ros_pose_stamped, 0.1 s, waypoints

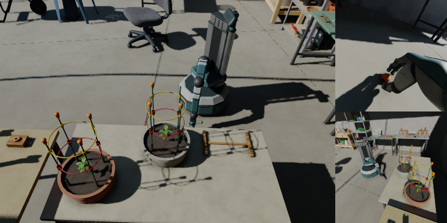R 425 429 25, -13 35 -93, 94 34 0, 34, tips 15 22 124, 24 71 125, 6 72 125. Base. Camera 1425 1562 1911, -37 -60 -71, -86 51 2
pose: {position: {x: 0.4246, y: 0.4290, z: 0.0249}, orientation: {x: -0.563, y: -0.804, z: -0.108, w: 0.157}}
gripper: {position: 0.0345}
thumb: {thumb_x: 0.0150, thumb_y: 0.0220, thumb_z: 0.1245}
index: {index_x: 0.0242, index_y: 0.0715, index_z: 0.1253}
middle: {middle_x: 0.0064, middle_y: 0.0715, middle_z: 0.1251}
base: {forward: 0.0000, left: 0.0000, turn_left: 0.000}

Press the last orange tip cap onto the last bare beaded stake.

pose: {position: {x: 0.4237, y: 0.4301, z: 0.0205}, orientation: {x: -0.563, y: -0.804, z: -0.108, w: 0.155}}
gripper: {position: 0.0337}
thumb: {thumb_x: 0.0148, thumb_y: 0.0225, thumb_z: 0.1243}
middle: {middle_x: 0.0064, middle_y: 0.0708, middle_z: 0.1251}
base: {forward: -0.0004, left: 0.0000, turn_left: 0.000}
